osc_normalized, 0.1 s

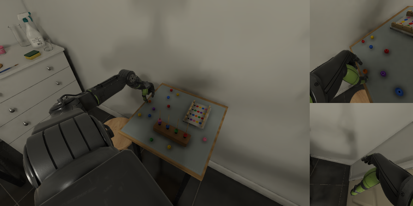R 465 -265 395, 0 0 -100, 100 0 0, 96, tips 15 -12 123, 21 106 124, 4 106 125, -13 107 122, -28 104 102. L 438 573 33, 4 -16 -99, -96 -27 0, 26, tips 15 -19 125, 15 -75 125, 7 -44 74, -10 -40 66, -22 -39 59. Base. Head 51 46. Camera 73 65 634, 43 55 -72, 78 -62 0

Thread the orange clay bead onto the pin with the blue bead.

[0.000, 0.000, 0.000, 0.000, 0.000, 0.000, -1.00, 0.000, 0.000, 0.000, 0.000, 0.000, 0.000, 0.000, 0.000, 0.000, 0.000, 0.000, 0.000, 0.000, 0.000, 0.000, 0.000, 0.000, -0.002, 0.000, 0.000, 0.000, 0.51, 0.000, -0.022, 0.000, 0.000, 0.020, 0.000, 0.000, 0.000, 0.000, 0.000, 0.000, 0.000, 0.000, 0.000, 0.000, 0.000, 0.000, 0.000, 0.000, 0.000]
